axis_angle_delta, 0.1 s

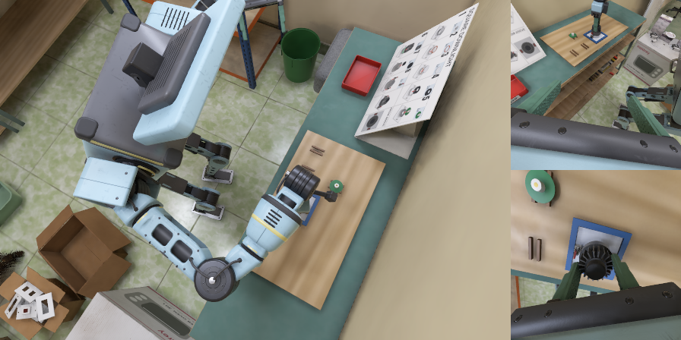R 528 -135 72, 0 0 -100, 22 -98 0, 50. L 325 328 252, 30 -74 -60, -95 -31 -9, 110. Base. Camera 530 -347 1025, -16 28 -95, 97 22 -10

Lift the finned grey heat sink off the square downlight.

right position: 0.0 0.0 0.3; rotation: 0.00 0.00 1.00 3.0; gripper: 4.0
left position: 0.0 0.0 0.0
base: 0.0 0.0 0.0
